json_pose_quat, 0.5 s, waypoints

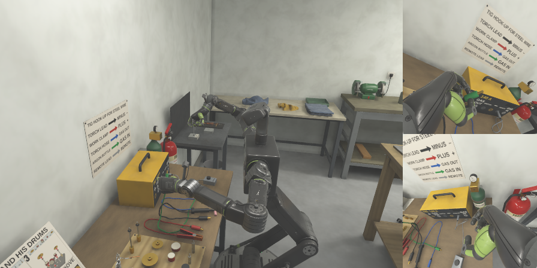R 410 -232 322, -7 73 -68, 95 -16 -27, 15, tips 17 26 107, 17 69 107, 7 44 74, -10 40 66, -21 39 59. L 485 248 230, 24 -90 -37, -97 -25 -1, 2, tips 17 -33 106, 19 -56 110, 7 -45 62, -10 -43 56, -22 -42 51. Base. Camera 171 1381 947, 12 -92 -38, -99 -13 1
{"right": {"position": [0.410, -0.232, 0.322], "rotation": [0.342, -0.732, -0.549, -0.212], "gripper": 0.015, "thumb": [0.017, 0.026, 0.107], "index": [0.017, 0.069, 0.107], "middle": [0.007, 0.044, 0.074], "ring": [-0.010, 0.040, 0.066], "little": [-0.021, 0.039, 0.059]}, "left": {"position": [0.485, 0.248, 0.230], "rotation": [0.341, 0.653, -0.508, 0.447], "gripper": 0.002, "thumb": [0.017, -0.033, 0.106], "index": [0.019, -0.056, 0.110], "middle": [0.007, -0.045, 0.062], "ring": [-0.010, -0.043, 0.056], "little": [-0.022, -0.042, 0.051]}, "base": [0.000, 0.000, 0.000]}

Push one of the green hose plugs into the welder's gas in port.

{"left": {"position": [0.479, 0.344, 0.281], "rotation": [0.335, 0.652, -0.407, 0.544], "gripper": 0.000, "thumb": [0.019, -0.043, 0.101], "index": [0.023, -0.037, 0.097], "middle": [0.007, -0.045, 0.063], "ring": [-0.011, -0.043, 0.055], "little": [-0.021, -0.041, 0.051]}}
